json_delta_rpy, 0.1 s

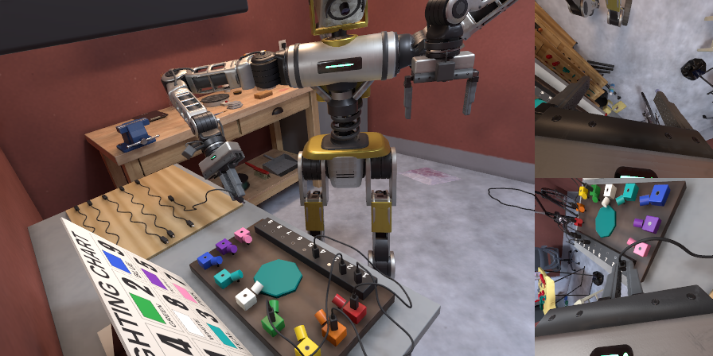R 402 -249 129, 51 47 -72, 2 -85 -53, 11. L 262 219 260, 0 0 -100, 0 100 0, 110. Base. Camera 1038 44 524, -84 -27 -47, -23 96 -15

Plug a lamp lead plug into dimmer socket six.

{"right": {"position": {"x": 6.3, "y": 17.0, "z": -0.1}, "rotation": {"roll": -6.0, "pitch": -4.7, "yaw": 6.1}, "grip": 0.00}}
